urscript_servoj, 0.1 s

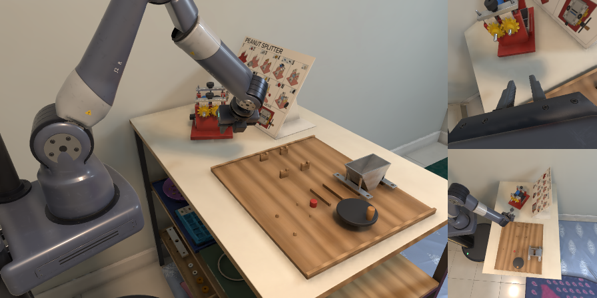R joints 18 43 94 52 56 -116, 517 8 953, 20 63 -75, 90 -42 -12, 31. Torso joints 550. Base. Camera -72 -687 1423, 54 67 -51, 76 -65 -3
servoj([0.3098, 0.7575, 1.6438, 0.9106, 0.9839, -2.0163])
rq_move(182)
set_torso([0.550])
set_base([0.000, 0.000, 0.0000])

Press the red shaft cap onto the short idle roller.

servoj([0.3349, 0.7823, 1.5617, 0.7574, 1.0437, -1.9160])
set_base([0.000, 0.000, -0.0002])
